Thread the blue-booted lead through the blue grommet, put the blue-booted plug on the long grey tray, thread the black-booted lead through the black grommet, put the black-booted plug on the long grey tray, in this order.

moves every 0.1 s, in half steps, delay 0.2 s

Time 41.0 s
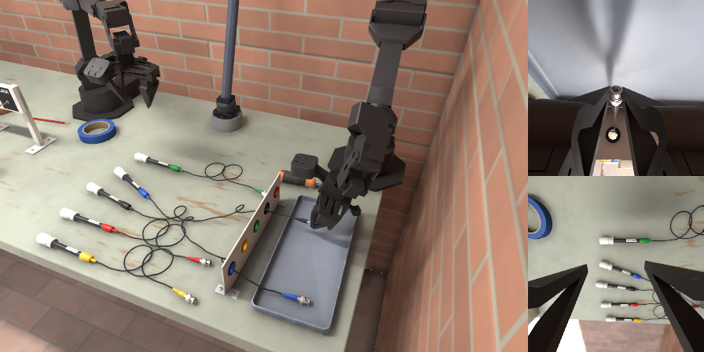C539 R422606457499600502592502461066 L527646387462591516461500408013

L528528491502500502500
L513518496
L505510497500498502517
hold
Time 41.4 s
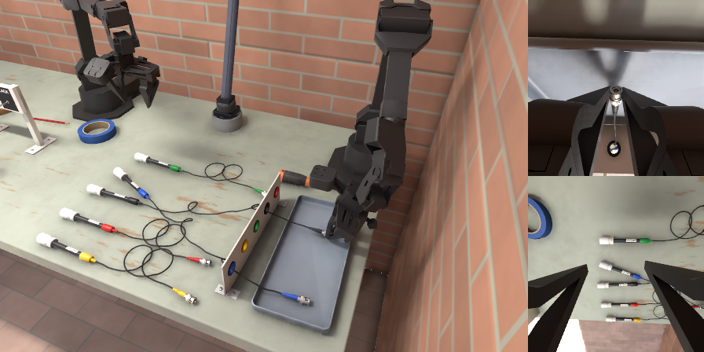C539 R422606457499600502592502461066 L532651386461591517460500408013

hold
hold
hold
hold
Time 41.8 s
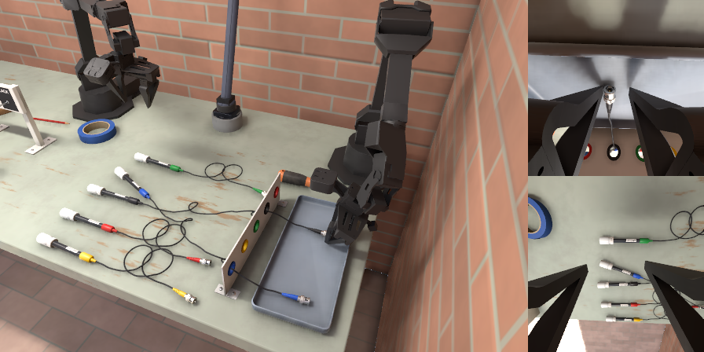C539 R422606457499600502592502461066 L532652385461590517460500408030

hold
hold
hold
L502474490496500501500
L501450484494498501536
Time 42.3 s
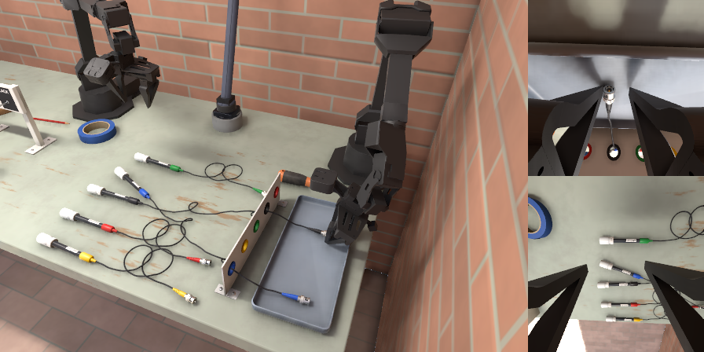C539 R422606457499600502592502461066 L532652385461590517460500408030

L501418482
L502390478
L508372481491498502500
L513360484
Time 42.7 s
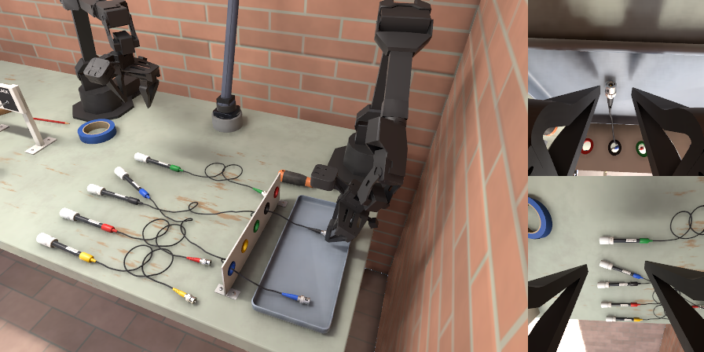C539 R422606457499600502592502461066 L533647385461591517461501408045

L515354485
L517356485
L515374487
L512398488
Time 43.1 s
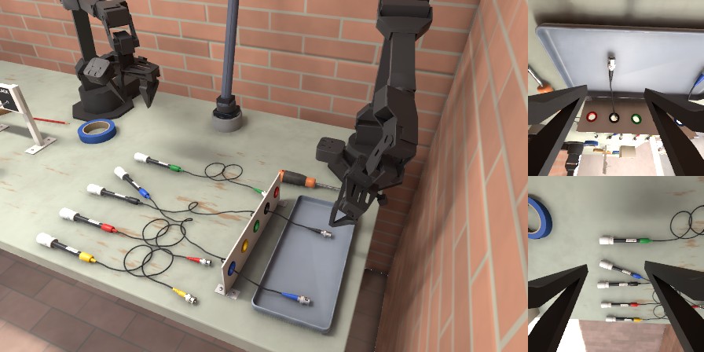C539 R422606457499600502592502461066 L534628384461590517461500408066

L508426491
L506450491
hold
hold
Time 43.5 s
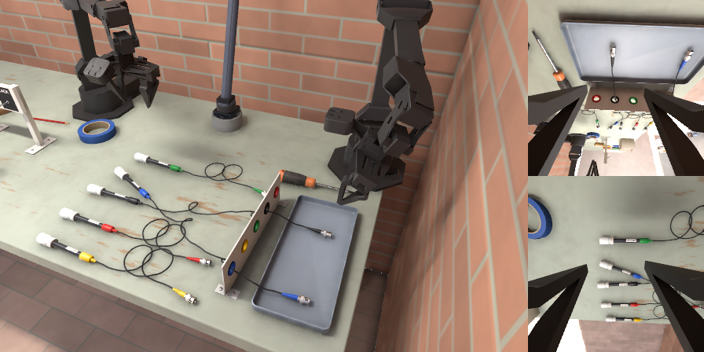C539 R422606457499600502592502461066 L536616384461590517461500408066

hold
hold
L500478492
hold
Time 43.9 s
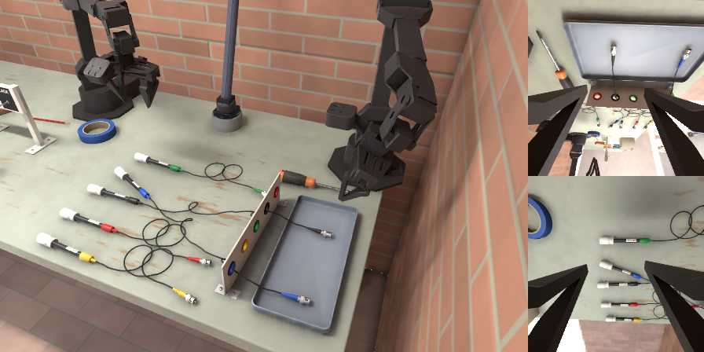C539 R422606457499600502592502461066 L536615384461590517460500408066

hold
hold
hold
hold
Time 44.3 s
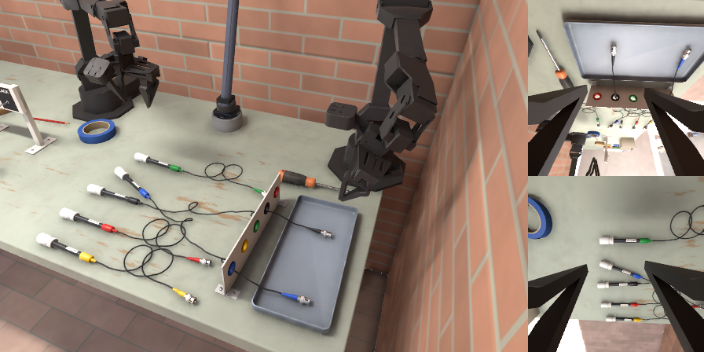C539 R422606457499600502592502461066 L536615384461590517461500408066

hold
hold
hold
hold
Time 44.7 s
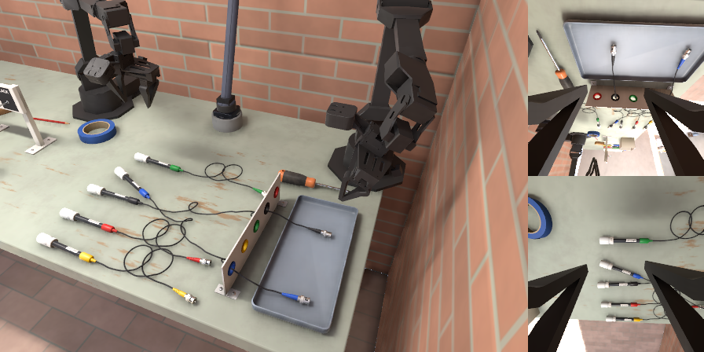C539 R422606457499600502592502461066 L536615384461590517461500408066

done
